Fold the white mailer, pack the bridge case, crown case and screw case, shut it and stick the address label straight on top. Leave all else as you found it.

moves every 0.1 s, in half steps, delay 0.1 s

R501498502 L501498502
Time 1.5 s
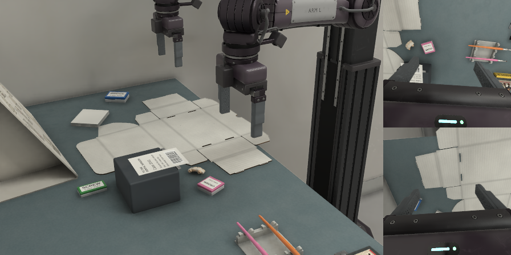C527 R482616586500600500544500410110e554568630 L521608464500600500544500410110e588565521

hold
Re497502510
hold
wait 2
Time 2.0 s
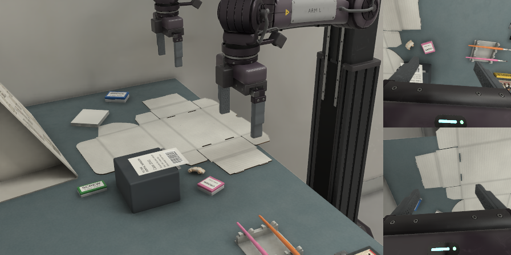C527 R482616586500600500544500410110e555568632 L521608464500600500544500410110e588565521

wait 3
B500502499
B498508495
B496517488
R504498499 B494528480
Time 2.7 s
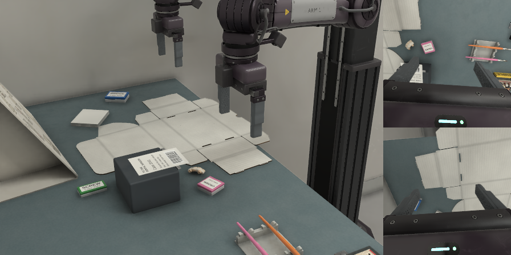C527 R482616586500600500543500410110e557568629 L521608464501600500543500410110e589565519

B493538474
B491546470
B490551466
B490555463
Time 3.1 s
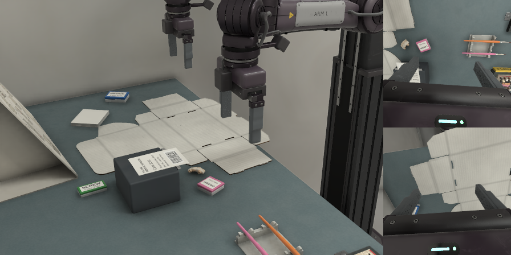C527 R493616580500600500535500406110e572568617 L521608455500600500535500406110e594565503

B490556461
B490556462
B490554463
B491550466
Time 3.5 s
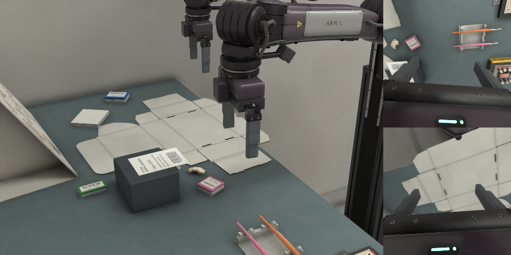C527 R506616571500600500524500403110e588568598 L519608444500600500524500403110e597565483

L502498503 B492543470
R501500504 B493535476
B495526482
B497516489
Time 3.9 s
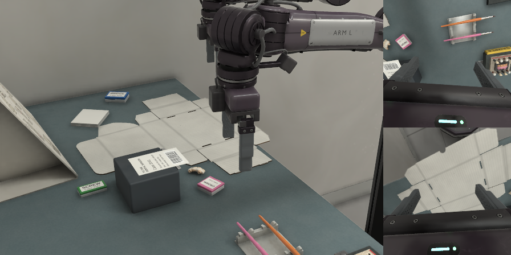C527 R515616563500600500515500401110e598568585 L517608435500600500515500401110e598565470

B498507495
hold
hold
hold
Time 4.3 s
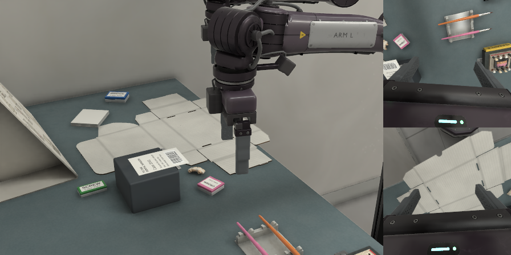C527 R516616563500600500514500401110e599568584 L516608435500600500514500401110e598565468

hold
hold
hold
hold
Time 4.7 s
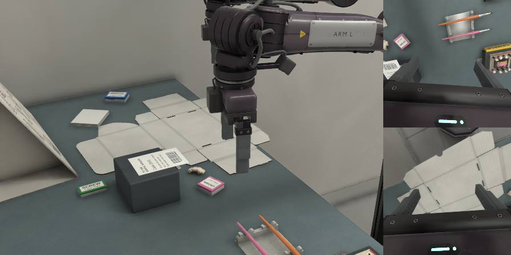C527 R516616563500600500514500401110e599568584 L517608434500600500514500401110e598565468

hold
hold
R497498500500496503500
R487494490499488506500
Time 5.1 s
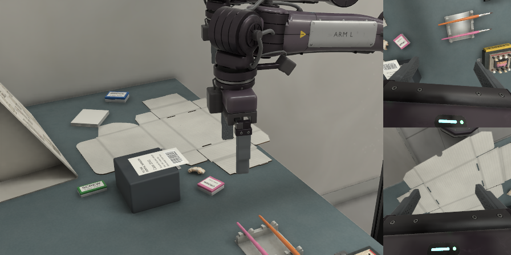C527 R516616563500600500514500401110e599568584 L516608435500600500514500401110e598565468

R472486479498474511500
R459480468497460517500
R451476457497448522500
R445472446499434528500e455498536
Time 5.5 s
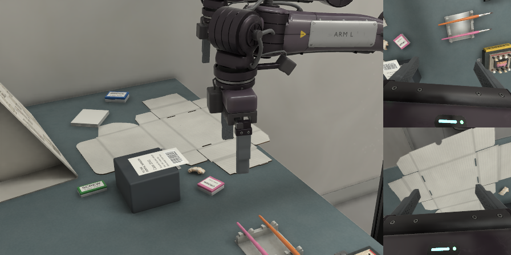C527 R508613557490599498537502407110e593568587 L517608434500600500514500401110e598565468

R445470439503422530500e448496544
R449470434507412532500e440490544
R455472432509404533500e433484547
R465482436515398534500e430478549
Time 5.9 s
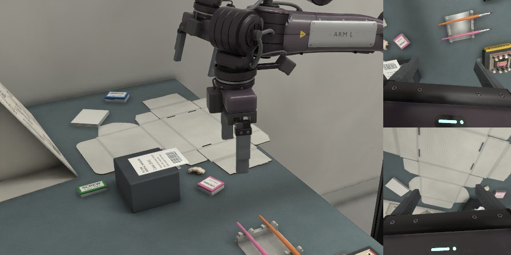C527 R496607543471595489582519446110e581566597 L516608435500600500514500401110e598565468

R477492445519392533500e429472555
R490506463524388529500
R499520486529388526500
R506534511531390522500e435450560
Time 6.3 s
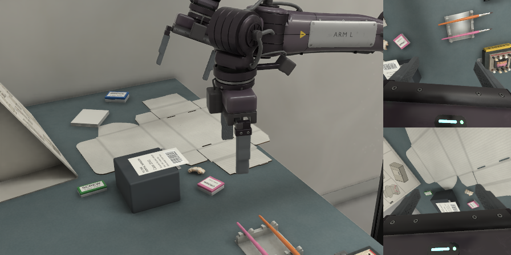C527 R491607532464591478587541527110e566559610 L516608434500600500514500401110e598565468

R512544536532392516500e438444561
R515548564533398511500e445438560
R514550589534406505500e454436556
R515548608530414500500e462436553
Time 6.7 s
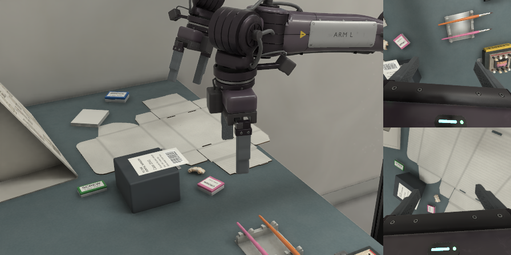C527 R493617542474593476534533588110e555546623 L516608435500600500514500401110e598565468

R516542620526424495500e471438551
R517532627521434492500e479442545
R518522626517442490500e485446541
R519516620514452489500e491452534
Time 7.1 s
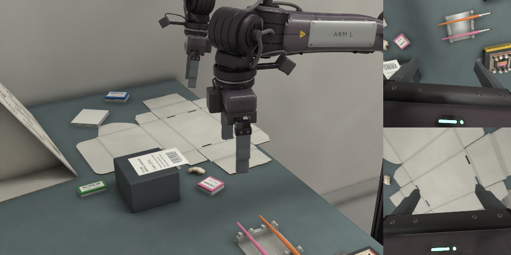C527 R497626568490598483482515597110e551533635 L516608435500600500514500401110e598566468

R520508607512460489500e493458528
R518502591509468488500e495466521
R517500574506476491500e496474515
R513498555502484493500e498480511
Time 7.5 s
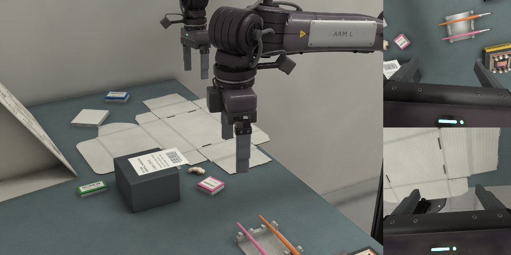C527 R501628591502599490456510589110e551524642 L516608435500600500514500401110e598566468

R509498533502490496500
R505498514
hold
hold
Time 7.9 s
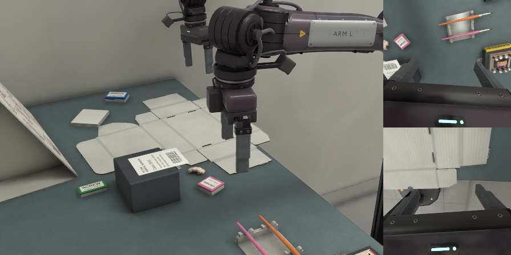C527 R502627597505599491450511586110e551523643 L516608435500600500514500401110e598565468

hold
hold
R504498499
hold
R504496499
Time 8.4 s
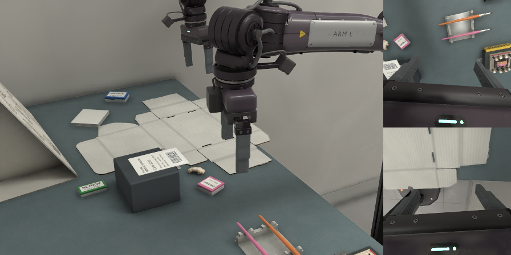C527 R503627597505599491450510586110e551523643 L516608435500600500514500401110e598565468

hold
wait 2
L500498500
L494494502496504501500
L484488505491512502500
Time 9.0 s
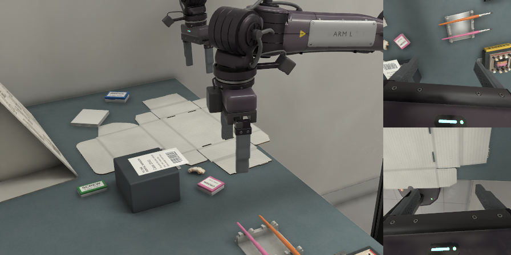C527 R503627597505599491451510586110e551523643 L516608435500600499513499401110e598565468

L470482510485520503500
L457476516479526505500
L449470525476532508500
L443468537473540507500
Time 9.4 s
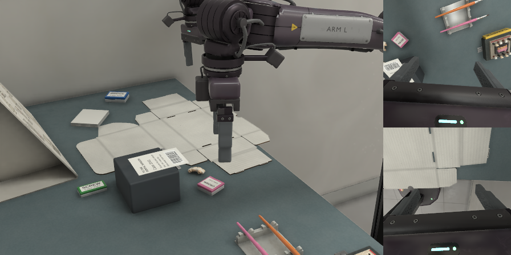C527 R503627597505599491451510586110e551523643 L508604438496599487497486401110e596564464

L441470548470546507500
L444474562469550508500
L451482571469552508500
L461494581470556507500
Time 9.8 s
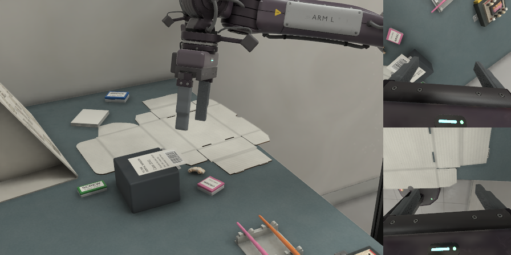C527 R503627597505599491450510586110e551523643 L495598450482593468465464414110e593561457

L475506588474558505500
L492518590475556503500e496486471
L510532587477554499500e496484468
L527542580482552496500e496484471
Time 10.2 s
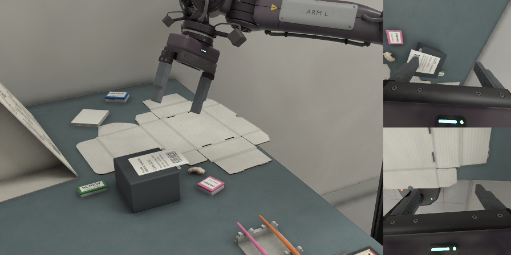C527 R503627597505599491450510586110e551523643 L491601469464584460435447446110e592557449

L538550569487548492500e498486477
L544550557488542491500
L548548544490536490500
L547542533493530490500
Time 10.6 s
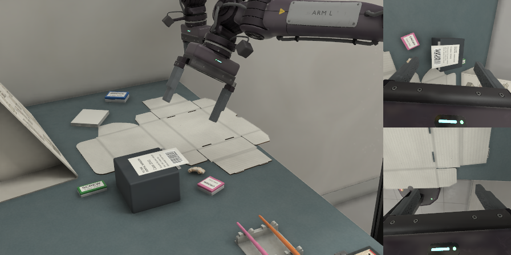C527 R503627597505599491451510586110e551523643 L499612484456582465418447478110e592554444

L540534520494522492500
L528524511495514494500e495494494
L515510507e494498499
L506502501e500502503
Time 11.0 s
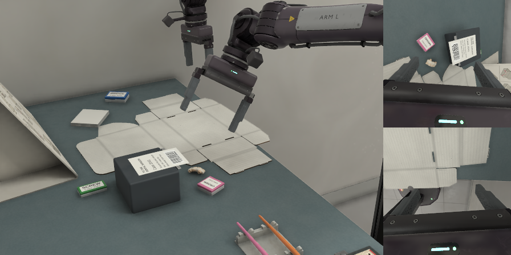C527 R503627597505599491451510586110e551523643 L507618488455583467413451492110e591552442

Le501504504
hold
hold
hold
hold
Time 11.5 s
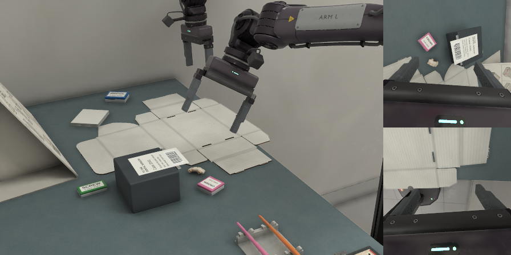C527 R503627597505599491450510586110e551523643 L507618488456583467413451492110e592553442

L504498499
hold
L503498498
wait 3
L502498506503504500500
